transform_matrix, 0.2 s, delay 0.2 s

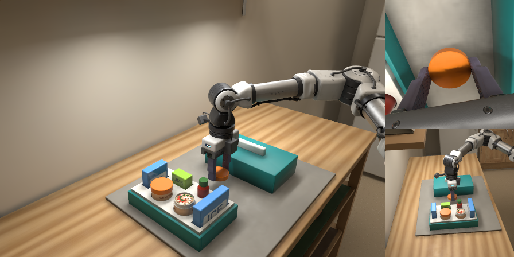R 702 37 923, 0 0 -100, 8 -100 0, 55. Base. Camera 229 606 1413, 64 -63 -43, -69 -72 1
matrix: 0.996 0.084 -0.002 0.702 0.084 -0.996 0.002 0.037 -0.002 -0.002 -1.000 0.923; gripper: 0.055
base: 0.000 0.000 0.000

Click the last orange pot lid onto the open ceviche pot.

matrix: 0.996 0.085 -0.004 0.689 0.085 -0.996 0.002 0.088 -0.004 -0.002 -1.000 0.990; gripper: 0.046
